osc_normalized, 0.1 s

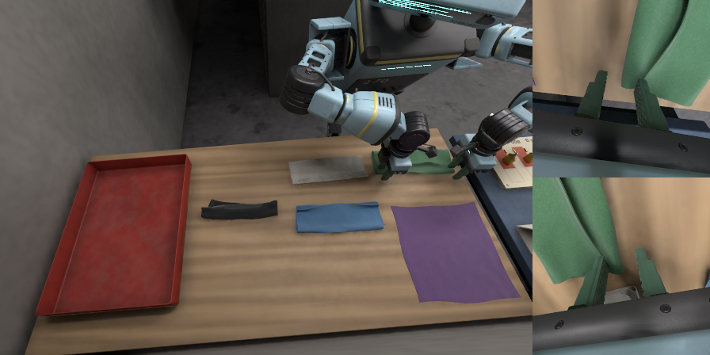R 470 -110 872, 0 0 -100, 100 -8 0, 34. L 490 120 871, 1 -1 -100, -99 10 -1, 34. Base. Camera 878 -507 1597, -51 1 -86, 8 100 -4

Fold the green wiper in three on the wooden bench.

[0.054, 0.003, 0.039, 0.000, 0.000, 0.000, 0.39, 0.048, 0.006, 0.038, 0.001, 0.002, 0.014, 0.39, 0.000, 0.000, 0.000]
